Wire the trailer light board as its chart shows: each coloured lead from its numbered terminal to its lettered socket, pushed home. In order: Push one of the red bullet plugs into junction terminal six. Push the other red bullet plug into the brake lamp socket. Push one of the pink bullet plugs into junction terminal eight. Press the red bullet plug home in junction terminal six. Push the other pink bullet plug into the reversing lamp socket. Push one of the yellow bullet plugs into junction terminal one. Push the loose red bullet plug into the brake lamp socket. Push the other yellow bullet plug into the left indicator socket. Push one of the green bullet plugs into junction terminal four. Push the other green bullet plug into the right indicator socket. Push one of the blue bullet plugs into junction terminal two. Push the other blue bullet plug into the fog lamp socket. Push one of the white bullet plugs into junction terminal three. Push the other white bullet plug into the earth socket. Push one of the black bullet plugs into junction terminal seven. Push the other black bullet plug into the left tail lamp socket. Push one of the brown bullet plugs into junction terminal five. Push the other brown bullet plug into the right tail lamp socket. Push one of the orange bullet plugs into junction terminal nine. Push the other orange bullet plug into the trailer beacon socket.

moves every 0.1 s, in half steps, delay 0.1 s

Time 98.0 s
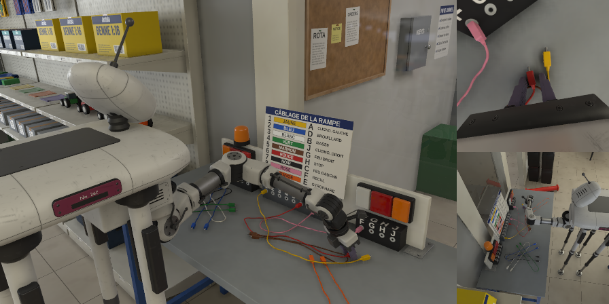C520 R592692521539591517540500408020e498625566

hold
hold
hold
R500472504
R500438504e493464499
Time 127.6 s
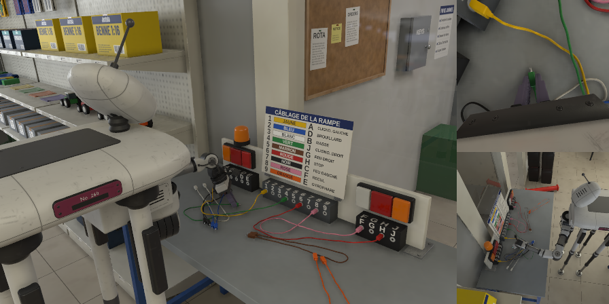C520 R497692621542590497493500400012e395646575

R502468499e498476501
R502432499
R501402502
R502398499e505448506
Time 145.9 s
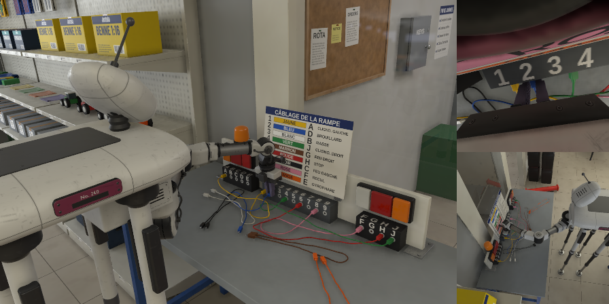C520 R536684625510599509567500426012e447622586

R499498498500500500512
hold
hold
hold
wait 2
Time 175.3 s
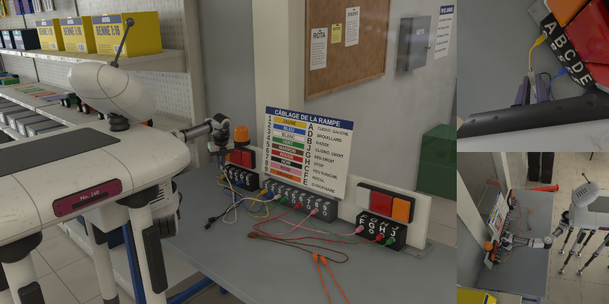C520 R483662659495597522597500524012e421615583

R489500510500576500500e468516494
R488502508500576500500e473512496
R491502509500576500500e480514497
R493510513500576500500e492522502
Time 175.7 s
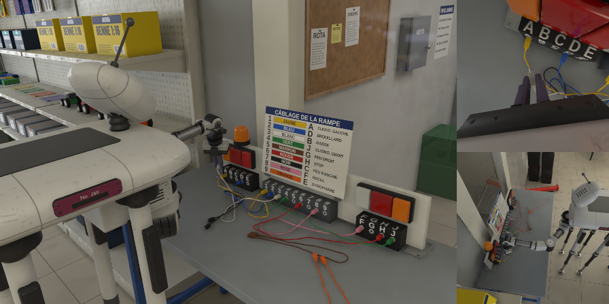C520 R481662661507597523596500471012e415618582

R497522515499572498500e500528504
R508544521500554500500
R518564522502534499500
R524570521
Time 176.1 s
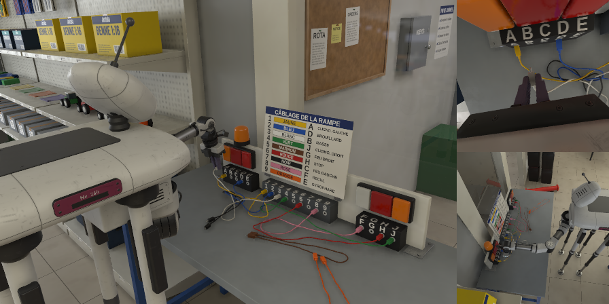C520 R480666664517597517572500430012e415623583

R522564520500504500500
R518556518
R516548514
R509528509
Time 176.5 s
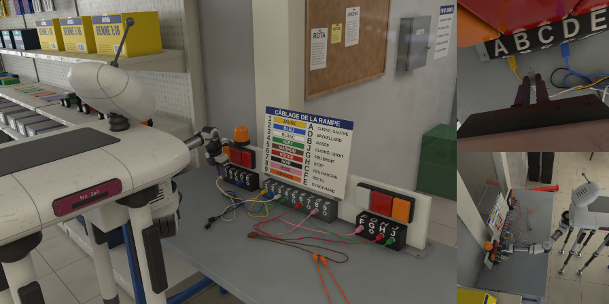C520 R485681669518597516567500426012e422633586

hold
R498500501
hold
R500500500
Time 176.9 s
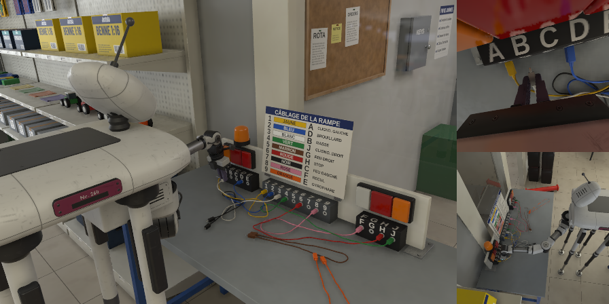C520 R486683670518597516567500426012e423633586

Re500492500
hold
hold
R509500509
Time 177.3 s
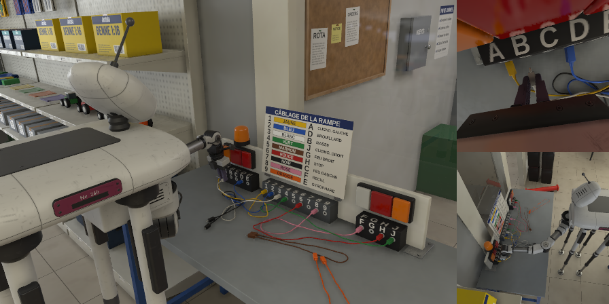C520 R486683669518597516567500426012e423632586

R517500516
R519500515
R514500511
R509498509502500499500
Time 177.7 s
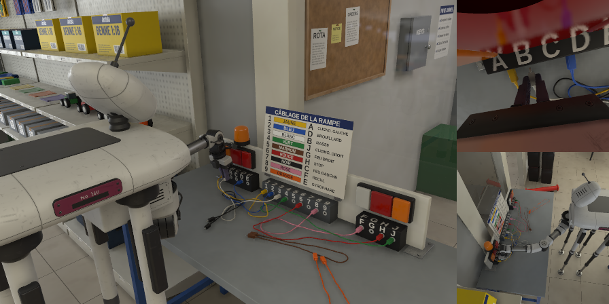C520 R489683672518597516567500426012e429633587

R509500509
R509500509
R511500508
hold
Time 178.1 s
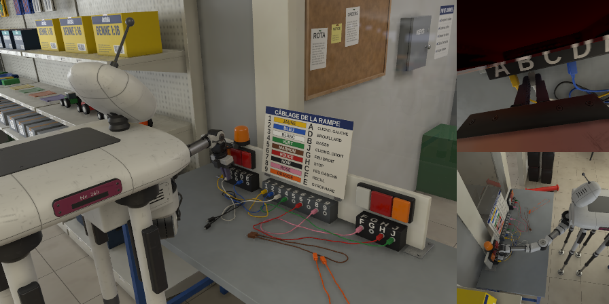C520 R490683673518597516567500426012e431633587

hold
hold
R508498507
R512498510
R513498512
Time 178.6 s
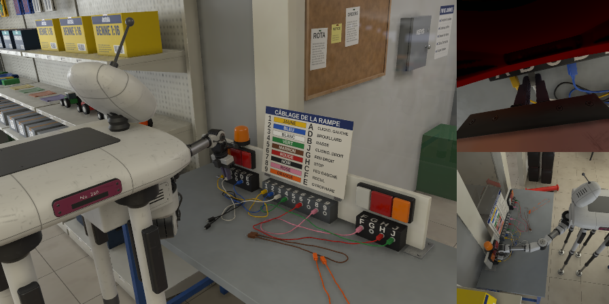C520 R490683674518597515567499426012e433633587

R514498513
R513498512
R508498507504500498500
hold
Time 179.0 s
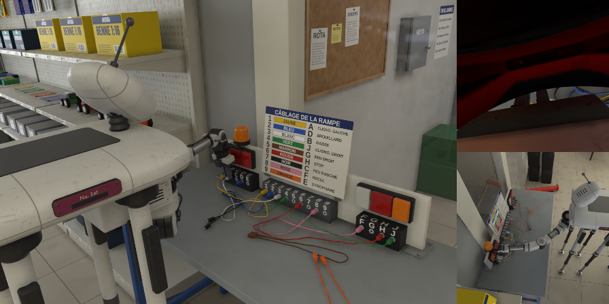C520 R491683675518597515567499426012e436633587

hold
R504498503
R500500500
R499500498
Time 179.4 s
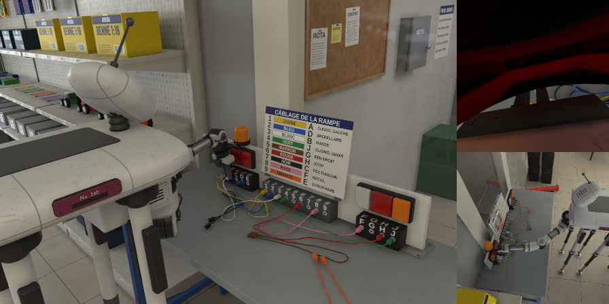C520 R491683675518597516567500426012e436633587

hold
hold
R500500500500500500512
hold
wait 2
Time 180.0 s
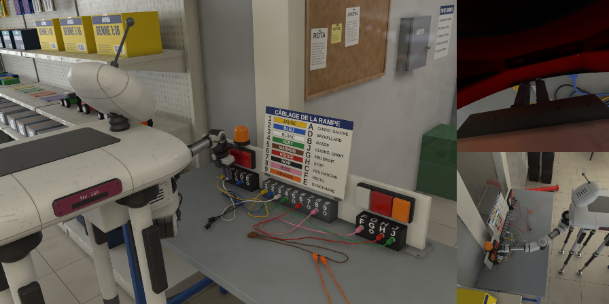C520 R491683675519597517567500426012e434633587

hold
hold
R498494496
R487466488
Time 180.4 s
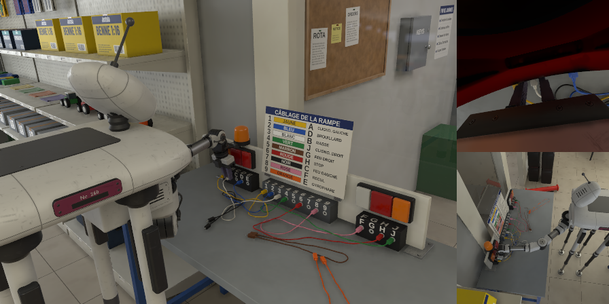C520 R491683674518597517567500426024e433633587

R476436479e457466495
R465410471500502500500e445450490
R464404464500508500500e444452486
R469424453499532498500e440468483
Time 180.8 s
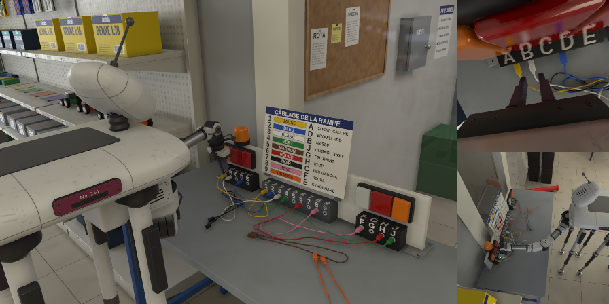C520 R486670670518597517566501425024e426627586

R478452439498560496500e441488485
R486478433498580496500e444504483
R491492430500590496503e457514490
R495502428499596494500e467520492
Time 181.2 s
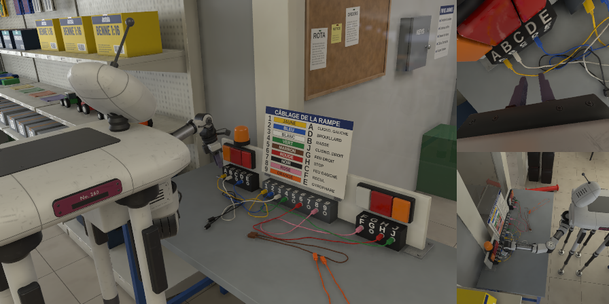C520 R482660658525596508529500404024e414623583

R495502428496598493500
R495504428496600493500
R494506427495602494500e498522501
R495510424495604496500e504516503
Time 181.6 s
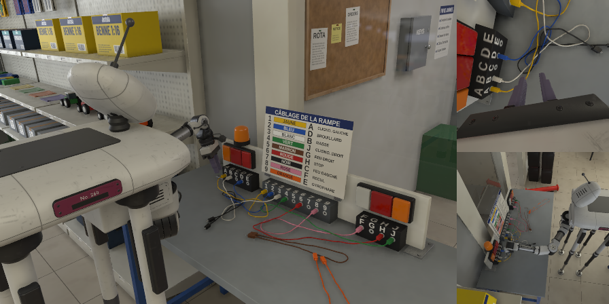C520 R481661643529595489462500408027e409628582

R494512422494604496500e502492499
R494516422494606496500e504464498
R492516423494606496500e504444495
R493520420492606497500e511442495
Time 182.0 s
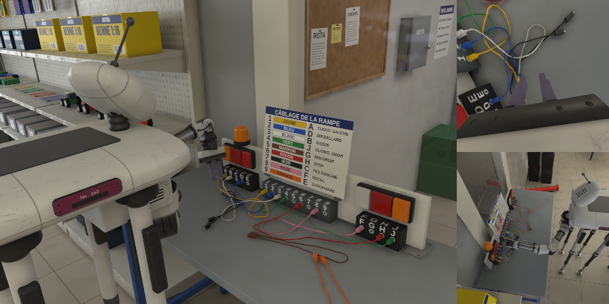C520 R479664625512594468406500466027e409623581

R491522421491608500500e512448494
R491524421491608500500e516456496
R493526420492608502500e513464495
R493528420494608501500e508482498
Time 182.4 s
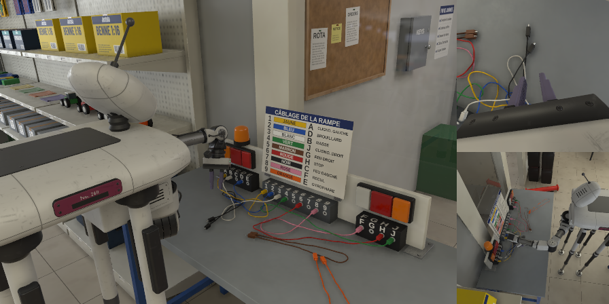C520 R478669611488592464405500531027e411616580

R493528425495604503500e504494500
R494524436495588503500e504504503
R497518450497568504500e505500502
R499510471498540501500
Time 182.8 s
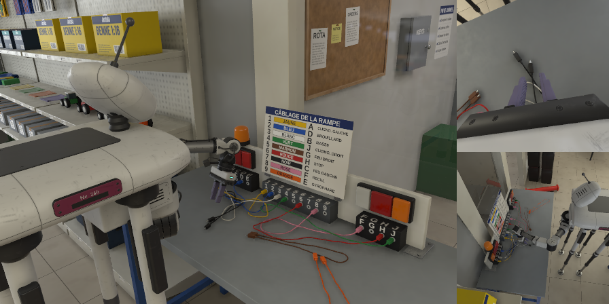C520 R477674597465591478446500584027e412613580

hold
hold
hold
hold
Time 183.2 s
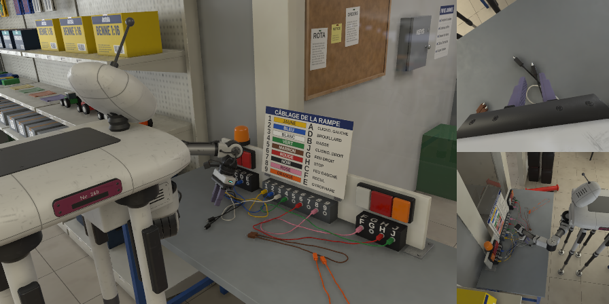C520 R477675594462591482456500590027e412613580

R492522497504498491496
R484544495509496482500
R479554495511494477500
R482546496510494479500e443524480
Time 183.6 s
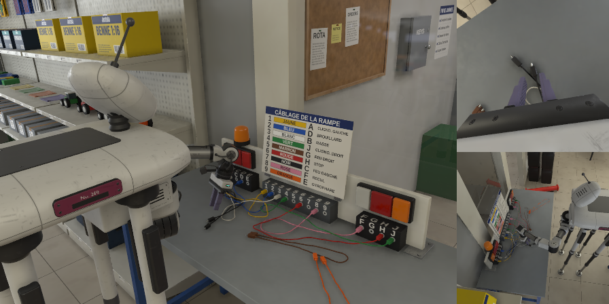C520 R474682594472595485454500589023e404618578

R489538497507496487500e464516487
R496528497e487510496
R499524498
R499522498
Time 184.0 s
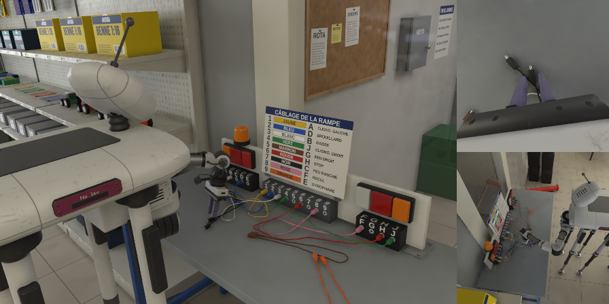C520 R473688593477597488452500588023e399620576

R499518498
R499516498
R498510501
hold
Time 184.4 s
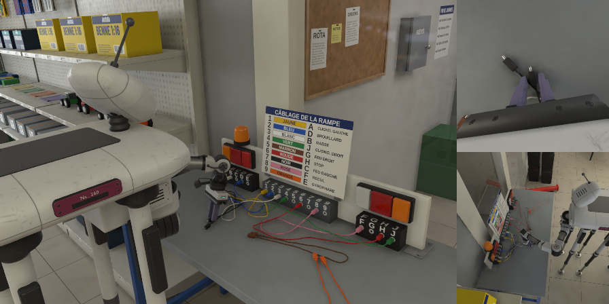C520 R472692593477597488452500588023e399623577

hold
R500500500500500500477
hold
hold
hold
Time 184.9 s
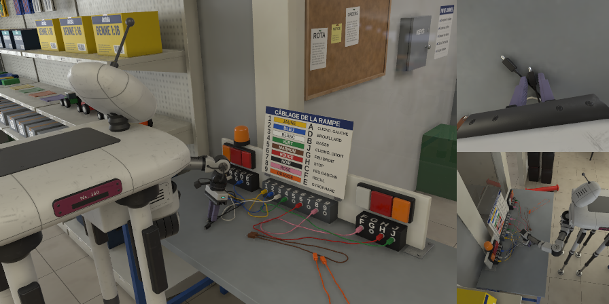C520 R472692593477597488452500588021e399623577

hold
hold
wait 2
R500466500
R502432499500498500500e498462492
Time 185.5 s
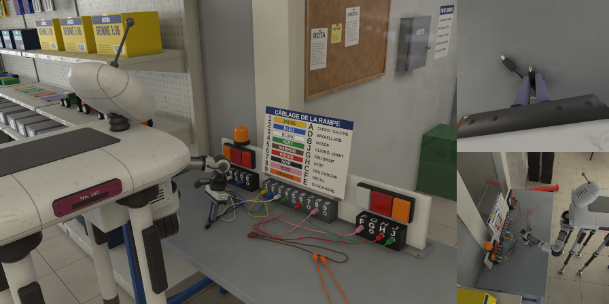C520 R472692593477597488452500588012e399623577

R514412497500484500500e511452495
R531416495498464501500e525454501
R550436492497442504500e539468510
R562460489497428504500e542476512
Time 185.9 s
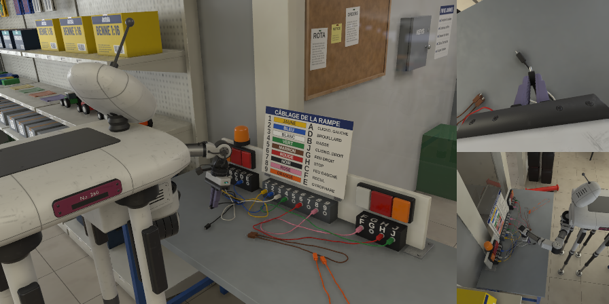C520 R476675592479596484438500579012e401615576

R570474487497420504500e542482512
R572476488496414502500e536482509
R574476487496412502500e530482505
R576478486498410501500e523480502
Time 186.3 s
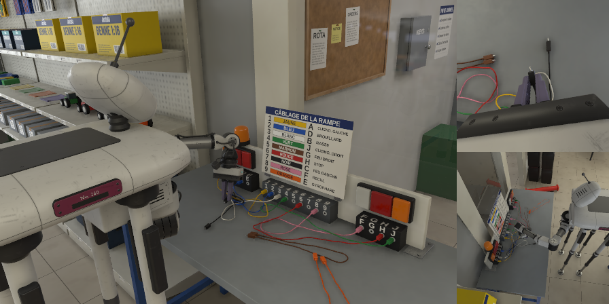C520 R493668590492595471403500525012e411609579

R578478485497408499500e516498505
R579480484497406499500e512506505
R580484486496406497500e510496502
R582486485496406497500e510498502
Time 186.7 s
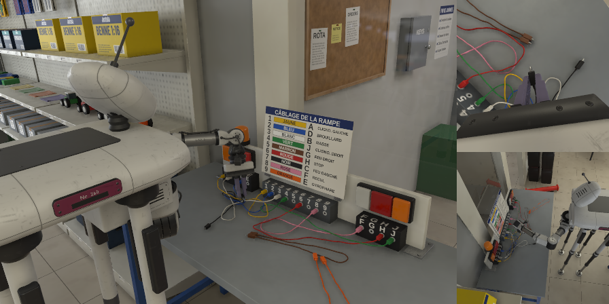C520 R507664587510595470405500469012e413609579

R580486486496404497500e509492500
R579490484498404496500e513498503
R580492486500404496500e519490502
R579496484499406494500e530494505
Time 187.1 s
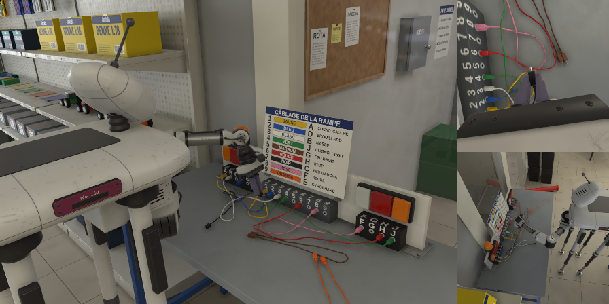C520 R525662584531594483452500412012e417607580

R578498485499408494500e539494507
R578500485500410496500e553500511
R576502486500412496500e569504512
R574504487502414495500e582508512
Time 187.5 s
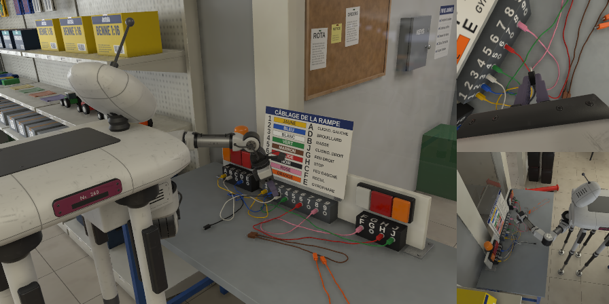C520 R539662581538593502506500400012e424606581

R573508490503416496500e594506508
R571518493503422496500e603512504
R563540504503442496500e592532505
R551562512502462499500
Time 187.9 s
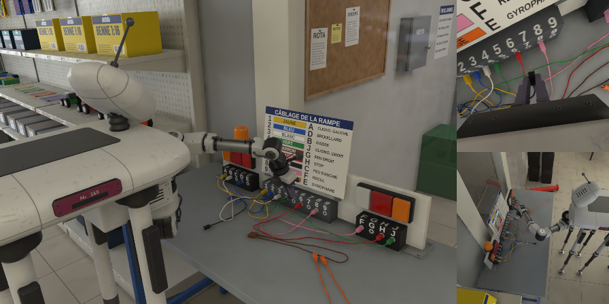C520 R554665579533592523557500418012e443608583

R537568519500482500500
R526566520
R519558520
R517550516e513524503
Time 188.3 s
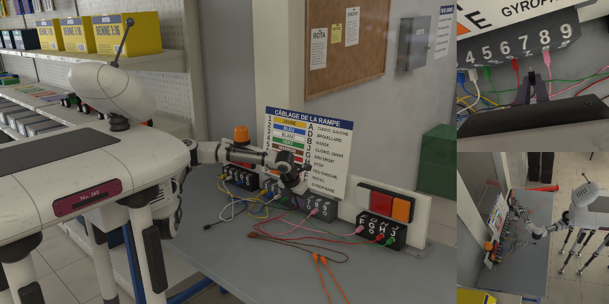C520 R561678583530591527567500425012e454616584

R509530509
R504510503
hold
hold
hold
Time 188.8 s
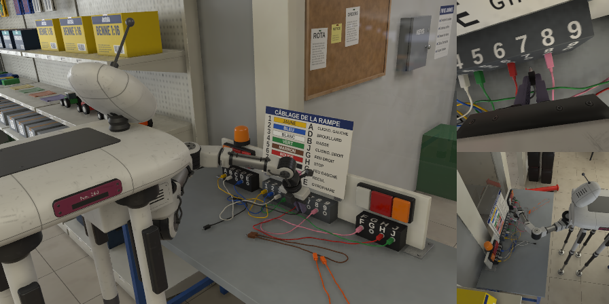C520 R563683585530591527567500425012e456619585

R503502501496500505500
R506504504490498512500
R510502506488498513500
R511500508491500509500
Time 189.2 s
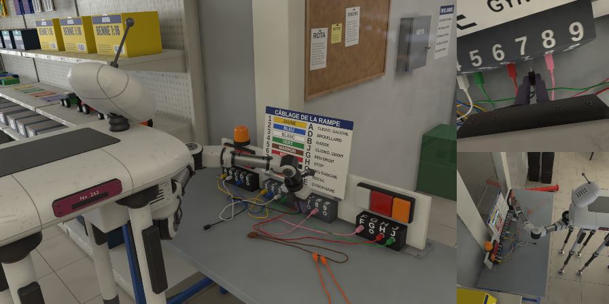C520 R563683585526594523567500426012e458620584

R510500511496500505500
R512500510
R511500508
R511500508
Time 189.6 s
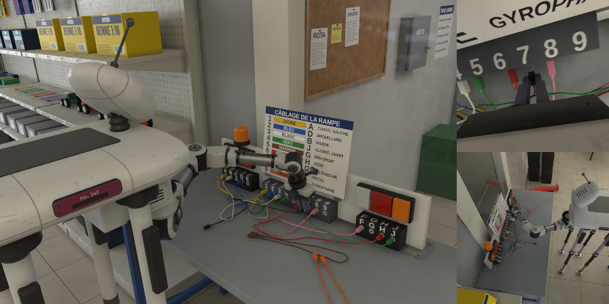C520 R566683587523595520567500426012e462621583

R509500509
R509500509
hold
R507502505
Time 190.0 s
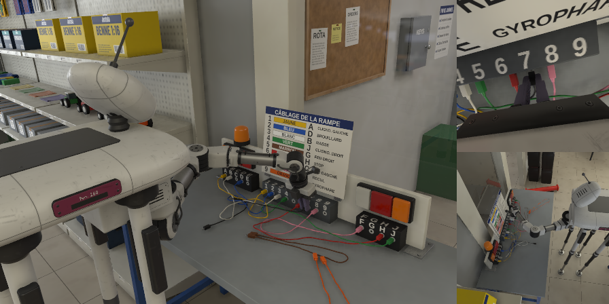C520 R567683588522595520567500426012e463622583

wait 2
R508502507
R512502510
R513502512
R515502512
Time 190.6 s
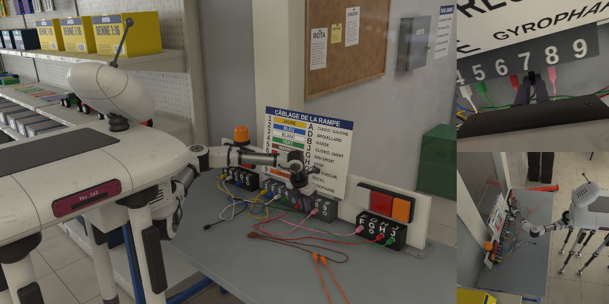C520 R567683588522596519567500426012e464622583

R512502510
hold
hold
R505500504
R500500500
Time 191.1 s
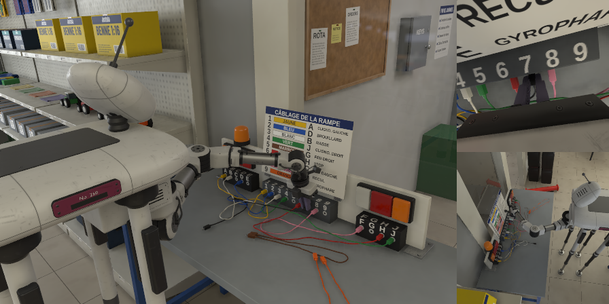C520 R568683589521596519567500426012e465622583

R499500498
Re496492500
hold
hold
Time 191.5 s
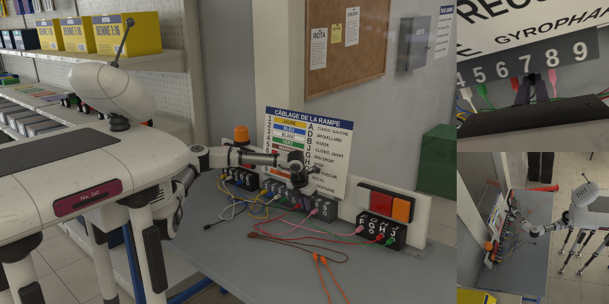C520 R568683589523595520567500426012e464622583

R499500498500500500512
hold
hold
hold
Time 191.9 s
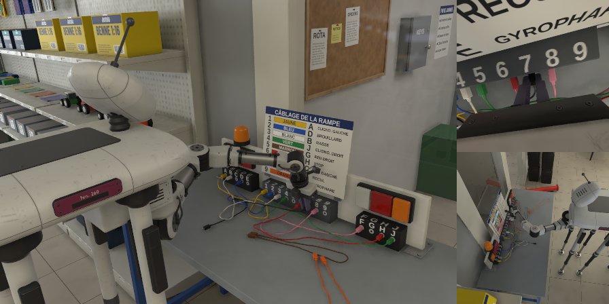C520 R568683589523595520567500426024e464621583

R497494499
R489470492
R478440482
R468416473e470452498
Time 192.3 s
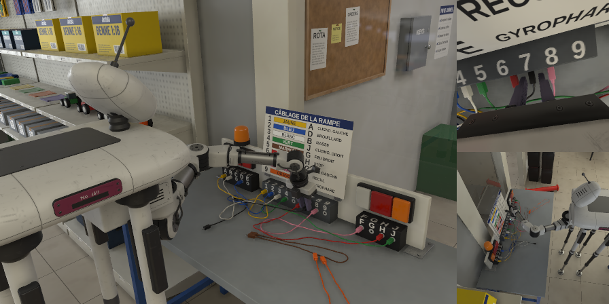C520 R567681588523595520567500426024e463620583

R460410471500506500500e464446496
R447424475500526500500
R431448484500552500500
R420474493499572498500
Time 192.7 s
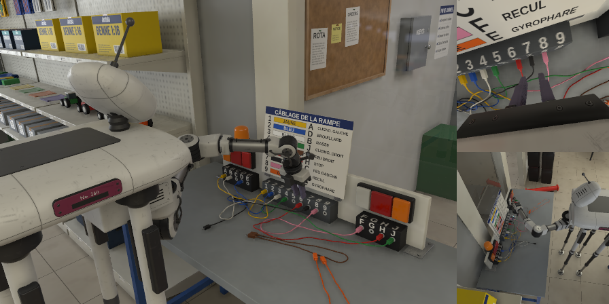C520 R557663582526595518558500418024e449611584

R419492499499584498503e393538514
R418502501498590496500e397550510
R416502502498592496500
R413504502498592496500
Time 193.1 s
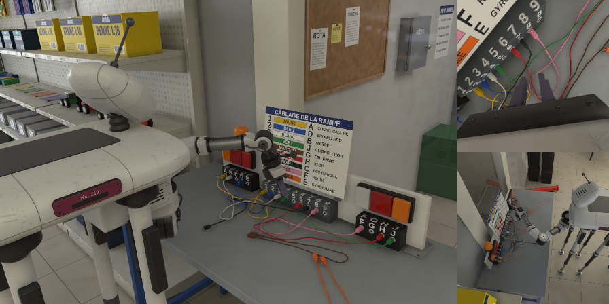C520 R543661582533594504511500401025e433617585

R411508502498594496500e436560497
R411514501496598497500e448556495
R409516502496600497500e459554494
R407520502496600497500e470548495
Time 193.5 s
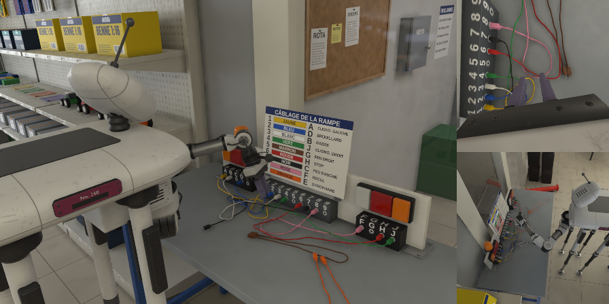C520 R522663582529593479440500420027e417632585

R405524503496600500500e479540495
R404530502496602500500
R404532502496602500500
R403536503494602501500
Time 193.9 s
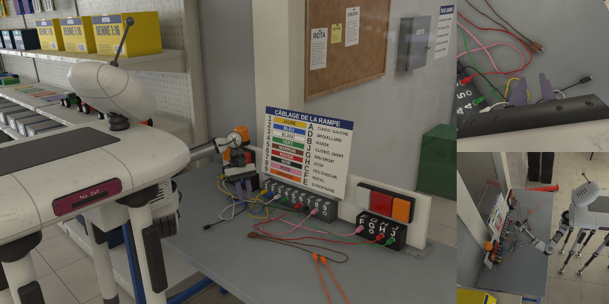C520 R505667582512593464405501469027e414639584

R403536502495604503500e468416490
R403540502496604505500e461304477
R402536505497598504500e474314471
R416534502496584502500e486418476
